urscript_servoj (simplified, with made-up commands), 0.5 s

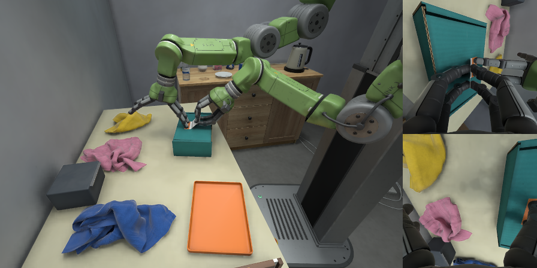R joints -18 18 42 34 146 95 -8, 643 -38 819, 26 -1 -96, -96 4 -26, 126, tips 19 -100 127, 18 103 128, -18 104 127, -18 -102 129. L joints -44 -8 11 102 -6 -85 -112, 493 -35 828, 71 -2 -70, 70 -3 71, 0, tips 19 6 146, 18 -5 146, -18 -5 147, -18 6 146. Torso joints 705. Base. Camera 473 572 1179, 2 -82 -57, -100 -2 0
right: servoj([-0.3156, 0.3127, 0.7309, 0.5962, 2.5456, 1.6643, -0.1363])
right: rq_move(0)
right: set_thumb([0.019, -0.100, 0.127])
right: set_index([0.018, 0.103, 0.128])
right: set_middle([-0.018, 0.104, 0.127])
right: set_ring([-0.018, -0.102, 0.129])
left: servoj([-0.7716, -0.1423, 0.1991, 1.7810, -0.1065, -1.4756, -1.9598])
left: rq_move(255)
left: set_thumb([0.019, 0.006, 0.146])
left: set_index([0.018, -0.005, 0.146])
left: set_middle([-0.018, -0.005, 0.147])
left: set_ring([-0.018, 0.006, 0.146])
set_torso([0.705])
set_base([0.000, 0.000, 0.0000])

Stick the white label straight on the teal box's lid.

right: servoj([-0.3137, 0.3006, 0.7158, 0.6078, 2.5626, 1.6245, -0.1201])
right: set_thumb([0.019, -0.101, 0.127])
right: set_index([0.018, 0.102, 0.128])
right: set_middle([-0.018, 0.101, 0.129])
right: set_ring([-0.018, -0.102, 0.128])
left: servoj([-0.7723, -0.1432, 0.2013, 1.7846, -0.1040, -1.4800, -1.9600])
left: rq_move(254)
left: set_thumb([0.019, -0.003, 0.141])
left: set_index([0.018, 0.009, 0.138])
left: set_middle([-0.018, 0.012, 0.138])
left: set_ring([-0.018, -0.010, 0.138])
